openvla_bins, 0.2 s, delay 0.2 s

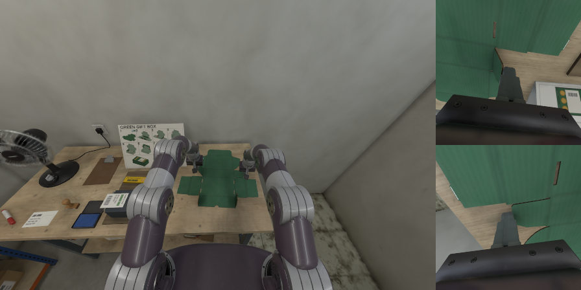R 180 190 964, 2 60 80, -100 -2 4, 0. L -135 147 936, 0 59 80, -100 -4 3, 0. Base. Camera 815, 0 -73 -69

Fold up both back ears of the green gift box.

128 128 128 128 128 128 1 145 138 136 121 137 121 1 128 128 128
